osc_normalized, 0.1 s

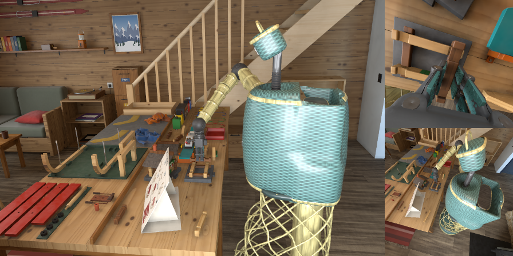R 528 -335 97, 0 -1 -100, 15 -99 1, 21. Base. Camera -13 1488 951, 29 -90 -32, -96 -29 -4

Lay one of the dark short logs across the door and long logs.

[0.003, 0.001, -0.020, 0.000, 0.000, 0.007, 0.80, 0.000, 0.000, 0.000]
